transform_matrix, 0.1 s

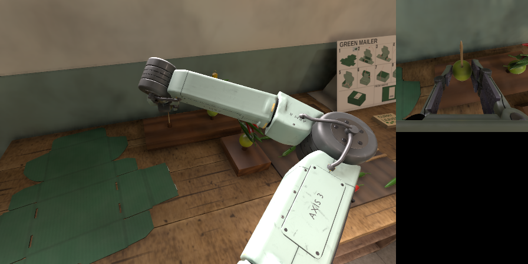R 785 200 1003, 70 19 -69, 25 -97 -1, 39. Base. Camera 239 12 1358, 75 11 -65, 15 -99 0
matrix: 0.675 0.246 0.695 0.785 0.161 -0.969 0.187 0.200 0.720 -0.014 -0.694 1.003; gripper: 0.039
base: 0.000 0.000 0.000

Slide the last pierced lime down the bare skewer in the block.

matrix: 0.681 0.246 0.689 0.784 0.163 -0.969 0.185 0.200 0.714 -0.014 -0.700 0.970; gripper: 0.034
